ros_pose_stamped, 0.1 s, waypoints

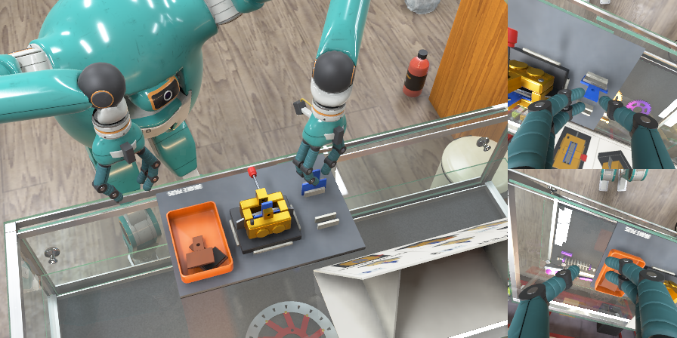R 416 -172 148, 12 -4 -99, -7 100 -5, 36, tips 0 -27 146, 12 26 147, -12 26 146. L 542 165 83, 13 -14 -98, -2 99 -15, 20, tips 0 18 146, 12 -19 147, -12 -18 146. Camera 1065 -325 1054, -50 32 -81, 55 83 -1
right_pose: {position: {x: 0.4155, y: -0.1725, z: 0.1476}, orientation: {x: -0.037, y: 0.997, z: -0.023, w: 0.061}}
right_gripper: {position: 0.0364}
right_thumb: {thumb_x: 0.0000, thumb_y: -0.0271, thumb_z: 0.1457}
right_index: {index_x: 0.0115, index_y: 0.0264, index_z: 0.1467}
right_middle: {middle_x: -0.0115, middle_y: 0.0264, middle_z: 0.1464}
left_pose: {position: {x: 0.5421, y: 0.1652, z: 0.0834}, orientation: {x: -0.017, y: 0.995, z: -0.072, w: 0.066}}
left_gripper: {position: 0.0195}
left_thumb: {thumb_x: 0.0000, thumb_y: 0.0183, thumb_z: 0.1455}
left_index: {index_x: 0.0115, index_y: -0.0187, index_z: 0.1469}
left_middle: {middle_x: -0.0115, middle_y: -0.0179, middle_z: 0.1465}

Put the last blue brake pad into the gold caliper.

right_pose: {position: {x: 0.4159, y: -0.1731, z: 0.1474}, orientation: {x: -0.037, y: 0.997, z: -0.023, w: 0.063}}
right_gripper: {position: 0.0374}
right_thumb: {thumb_x: 0.0000, thumb_y: -0.0271, thumb_z: 0.1458}
right_index: {index_x: 0.0115, index_y: 0.0260, index_z: 0.1467}
right_middle: {middle_x: -0.0115, middle_y: 0.0263, middle_z: 0.1464}
left_pose: {position: {x: 0.5421, y: 0.1656, z: 0.0817}, orientation: {x: -0.017, y: 0.995, z: -0.071, w: 0.067}}
left_gripper: {position: 0.0104}
left_thumb: {thumb_x: 0.0000, thumb_y: 0.0133, thumb_z: 0.1455}
left_index: {index_x: 0.0115, index_y: -0.0127, index_z: 0.1469}
left_middle: {middle_x: -0.0115, middle_y: -0.0128, middle_z: 0.1465}
